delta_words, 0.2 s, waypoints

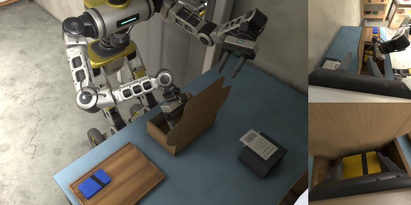R 145 828 641, 44 77 -46, -73 0 -69, 99. L 263 610 711, -48 56 -67, -68 24 69, 46. Base. Camera 889, 2 74 68, 100 -2 0

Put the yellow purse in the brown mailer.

R down 6 near 1 tipaway 0 close 13 L up 3 near 5 tipnear 1 cw 1 tipright 1 B500500500
